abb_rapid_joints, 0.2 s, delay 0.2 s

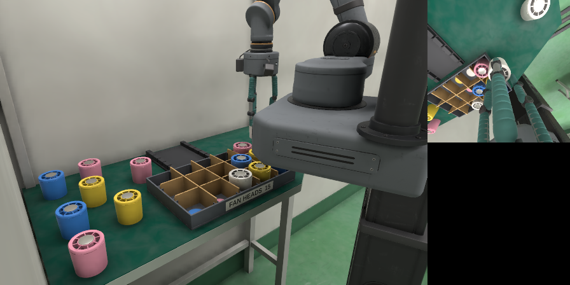R joints 96 -90 14 140 -8 30 -2, 277 -183 138, -1 0 -100, -20 -98 1, 56. Torso joints 780. Base. Camera -38 618 389, 48 -80 -36, -86 -51 -1
MoveAbsJ [96.2,-90.0,14.1,140.1,-8.4,30.1,-1.6], vmax, fine, tool0;
g_MoveTo 55.9;
Set_torso [780.3];
Set_base [0.0,0.0,0.0];

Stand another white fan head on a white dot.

MoveAbsJ [89.1,-101.6,16.8,134.3,-8.5,33.9,15.2], vmax, fine, tool0;
g_MoveTo 50.2;
